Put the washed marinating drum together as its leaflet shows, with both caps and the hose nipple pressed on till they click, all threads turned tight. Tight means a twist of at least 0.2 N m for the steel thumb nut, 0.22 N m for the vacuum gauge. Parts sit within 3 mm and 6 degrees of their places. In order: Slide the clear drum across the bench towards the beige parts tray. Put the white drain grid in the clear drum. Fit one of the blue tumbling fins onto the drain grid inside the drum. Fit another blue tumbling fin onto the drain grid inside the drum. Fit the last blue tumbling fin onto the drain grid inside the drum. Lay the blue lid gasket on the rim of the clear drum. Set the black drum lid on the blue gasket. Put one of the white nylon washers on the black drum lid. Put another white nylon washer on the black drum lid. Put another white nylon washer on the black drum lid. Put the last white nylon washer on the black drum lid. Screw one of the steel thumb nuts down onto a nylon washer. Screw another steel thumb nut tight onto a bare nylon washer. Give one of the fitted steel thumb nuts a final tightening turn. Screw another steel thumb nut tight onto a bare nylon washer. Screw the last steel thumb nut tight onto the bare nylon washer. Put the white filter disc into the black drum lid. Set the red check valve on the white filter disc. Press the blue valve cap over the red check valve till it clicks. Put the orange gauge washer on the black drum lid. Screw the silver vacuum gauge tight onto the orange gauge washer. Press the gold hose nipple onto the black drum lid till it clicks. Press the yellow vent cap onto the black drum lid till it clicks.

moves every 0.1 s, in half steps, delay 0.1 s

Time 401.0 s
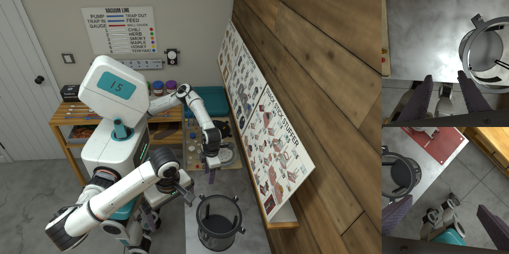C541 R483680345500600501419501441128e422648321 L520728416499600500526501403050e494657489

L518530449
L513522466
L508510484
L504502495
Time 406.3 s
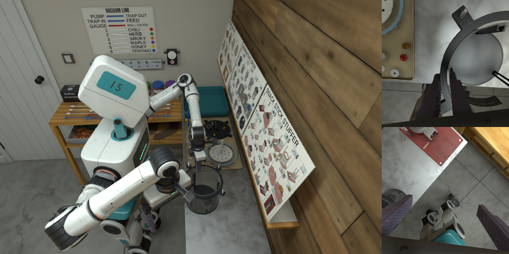C541 R483680345500600500419500441128e422647321 L507754451501600500526500403016e493660520

hold
hold
hold
hold
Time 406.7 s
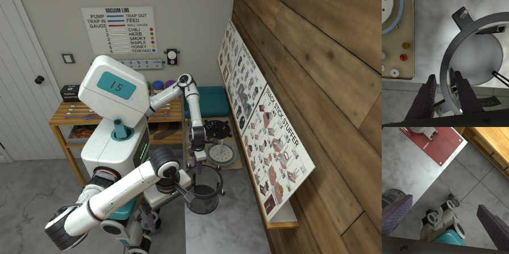C541 R483680345500600500419500441128e422647321 L507754451500600500526500403036e493661520

L500472500
L501442502
L506426508499502498500
L512430521500502497504
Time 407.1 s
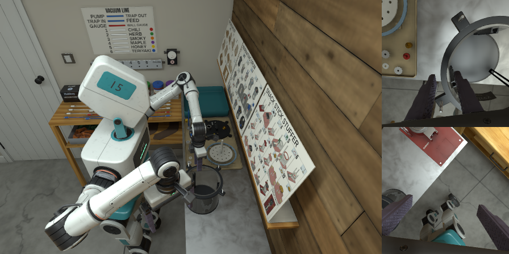C541 R483680345500600500419500441128e422647321 L508745452500600500526500403036e492659522

L531452547502504496500e476488539
R500500500 L548478571501508494500e475504554
L557498585501508492500e476516563
L558510586501508492500e479524561
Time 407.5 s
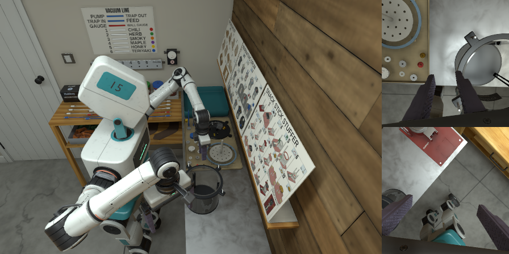C541 R483680345500600500419500441128e421648321 L516736463504600500522499402040e486657531

L558518586503510490500e481528557
L558522586503510490500e481530553
L557524585503508490500e479530549
L557524585503508490500e479532544
